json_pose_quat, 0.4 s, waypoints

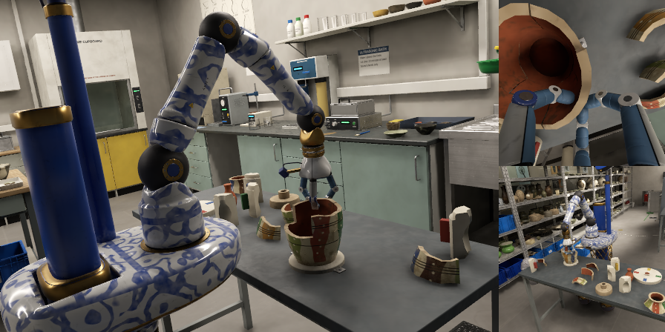R 484 -21 132, 4 7 -100, 80 60 7, 12, tips 0 -21 133, 8 6 131, -9 6 132. Base. Camera -279 -873 499, 53 82 -20, 82 -56 -13
{"arm": {"position": [0.484, -0.021, 0.132], "rotation": [0.003, 0.445, 0.895, 0.040], "gripper": 0.012, "thumb": [0.000, -0.021, 0.133], "index": [0.008, 0.006, 0.131], "middle": [-0.009, 0.006, 0.132]}, "base": [0.000, 0.000, 0.000]}

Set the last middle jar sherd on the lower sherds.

{"arm": {"position": [0.485, -0.012, 0.177], "rotation": [0.002, 0.391, 0.920, 0.034], "gripper": 0.046, "thumb": [0.000, -0.032, 0.133], "index": [0.027, 0.015, 0.132], "middle": [-0.026, 0.015, 0.133]}}
